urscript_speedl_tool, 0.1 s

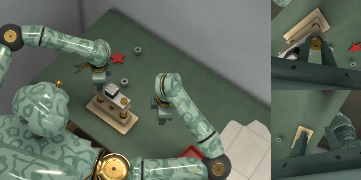R 146 1294 649, -1 100 0, 1 0 -100, 42. L -80 1384 831, 0 100 0, -5 0 100, 25. Base. Camera 1578, 4 86 50, 100 -4 0

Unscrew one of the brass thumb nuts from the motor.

speedl(in_tool([0.000, 0.000, 0.000, 0.00, 0.00, 0.00]), a=5) # right
rq_move(158) # right
speedl(in_tool([0.000, 0.000, 0.000, 0.00, 0.00, -2.23]), a=5) # left
rq_move(255) # left
set_base([0.000, 0.000, 0.00])
